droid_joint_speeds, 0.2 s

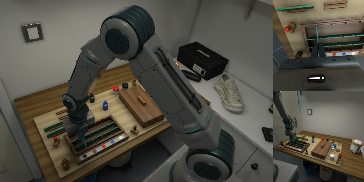R joints -23 39 -3 115 3 26 24, 489 162 68, 0 0 -100, -11 -99 0, 2. Torso joints 566. Base. Camera -8 389 787, 52 -55 -65, -67 -74 9

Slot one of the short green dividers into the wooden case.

[0.03, 0.01, 0.00, 0.02, 0.00, -0.03, -0.02, 1.00, 0.000, 0.000, 0.000, 0.00]
